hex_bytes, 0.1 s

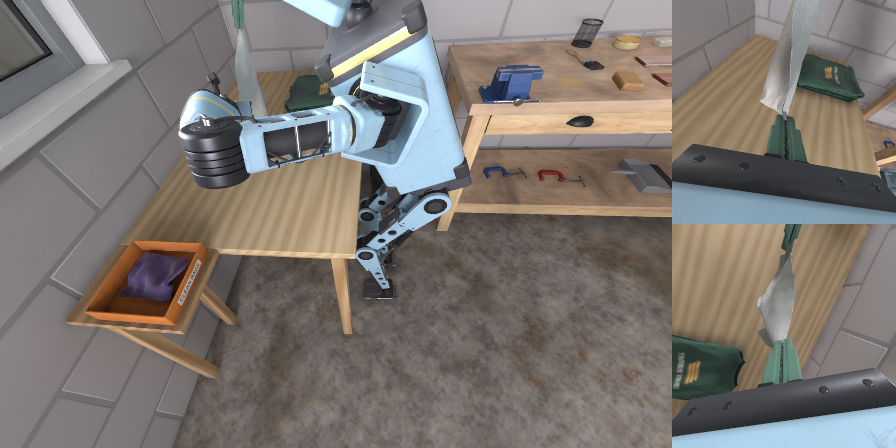R -326 257 1040, -24 96 -16, -83 -29 -48, 1. L -335 440 849, -1 47 88, 100 1 1, 2. Base. Camera 1481, -6 77 63, 100 8 0

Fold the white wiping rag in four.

83B7C182E8198298A6FFF7F982B7697EE78B808FEF800800800
